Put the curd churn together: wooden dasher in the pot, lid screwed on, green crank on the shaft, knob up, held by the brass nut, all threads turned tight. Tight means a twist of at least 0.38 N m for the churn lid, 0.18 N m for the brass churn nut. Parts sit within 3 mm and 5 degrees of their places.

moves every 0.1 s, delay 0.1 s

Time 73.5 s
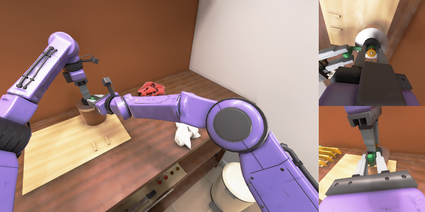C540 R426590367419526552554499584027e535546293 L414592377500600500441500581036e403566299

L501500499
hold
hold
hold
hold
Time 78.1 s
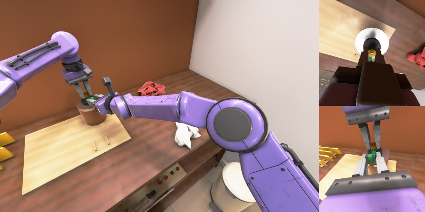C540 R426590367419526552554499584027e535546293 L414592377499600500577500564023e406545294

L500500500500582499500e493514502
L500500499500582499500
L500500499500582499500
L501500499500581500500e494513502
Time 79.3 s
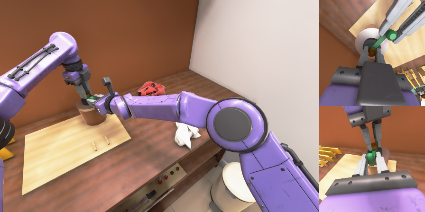C540 R426590367419526552554499584027e535546293 L414592377500600500465500406023e401556296

L500500500500582500500
L500500499500582500500e501513504
L500500499500582500500
L500500499500582500500
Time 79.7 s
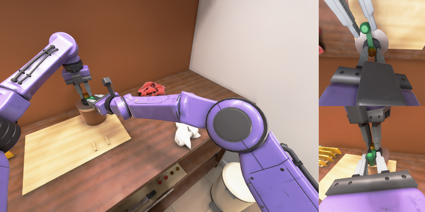C540 R426590367419526552554499584027e535546293 L414592377500600500406500466023e401560297

L500500500500582500500e503514504
L500500500500579500500
L500500500500563500500
L500500500500545500513
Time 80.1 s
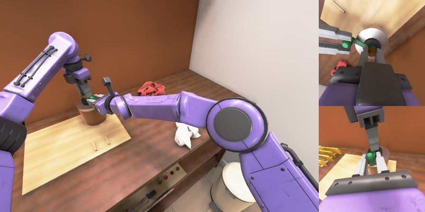C540 R426590367419526552554499584027e535546293 L414592377500600500414500551023e402564298

L501500500500525500500
hold
hold
hold
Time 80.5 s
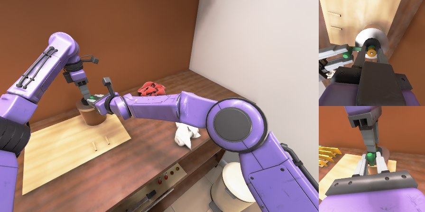C540 R426590367419526552554499584027e535546293 L414592377500600500440500580036e403566299

hold
L500499499500476500500
L500498499500453500500e498493499
L500498500500432500500
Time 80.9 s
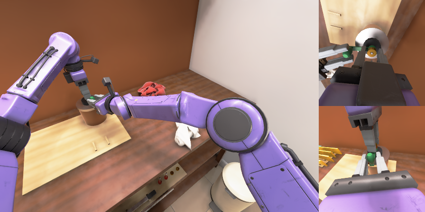C540 R426590367419526552554499584027e535546293 L414592377500600500434500575036e403565299

L500499500500424500500
L500499500500422500500e498489497
L500500500500421500500
L500500500500421500500
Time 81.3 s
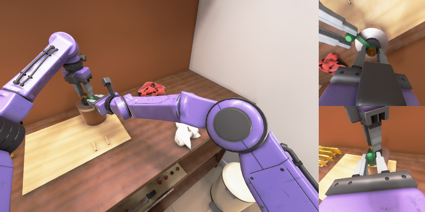C540 R426590367419526552554499584027e535546293 L414592377500600500400500505036e402562298

L500500500500421500500
L500500500500421500500e500488497
L500500499500421500500
L500499500500421500500
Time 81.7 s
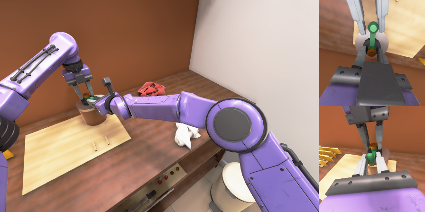C540 R426590367419526552554499584027e535546293 L414592377500600500430500429036e401558297

L500500500500422500500e501490497
L500499500500422500500
L501500500500422500500
L501500500500421500500e502490498
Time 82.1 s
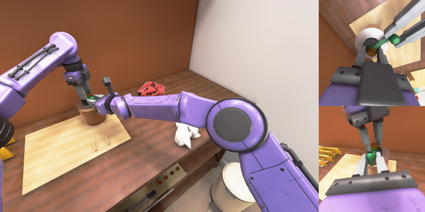C540 R426590367419526552554499584027e535546293 L414592377500600500506500400036e402555296

L500500499500421499500
L500499499500421499500
L500500499500421499500
L500499500500421500500e505489498
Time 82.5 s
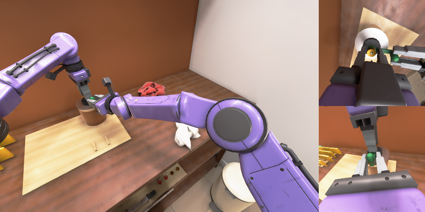C540 R426590367419526552554499584027e535546293 L414592377500600500578500438036e402551295

L500500500499421500500
L500500500499421500500
L500500500500421500500e507490499
L500499500500421500500
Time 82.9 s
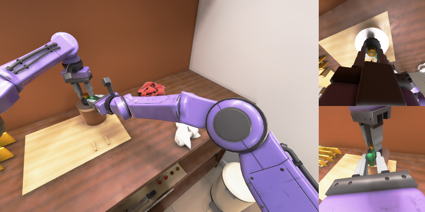C540 R426590367419526552554499584027e535546293 L414592377500600500598500518036e404548294

L500499500500421500500
L500499500500422500500e507489498
L500500500500421500500
L500500500500421500500
